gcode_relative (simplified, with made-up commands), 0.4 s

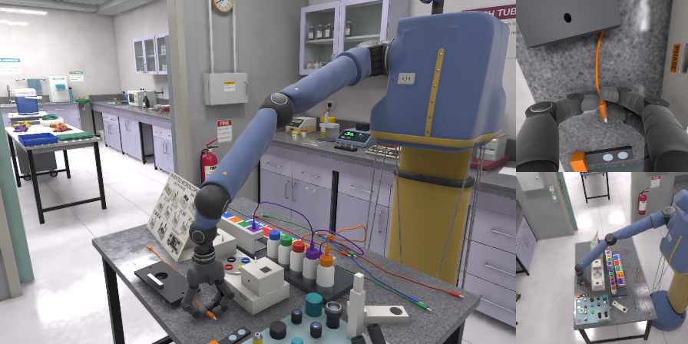R 984 -257 5, -1 0 -100, -94 33 1, 3, tips 0 -14 159, 15 4 161, -15 18 160. Base. Camera 1550 465 690, -71 -65 -27, -67 74 -1

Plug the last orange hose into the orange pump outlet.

G91 G1 X0.1 Y0.3 Z4.1 A0.0 B0.0 C0.0 S0.5
M100 (thumb) 0.0 1.1 -1.1
M100 (middle) 0.0 -1.3 -0.8
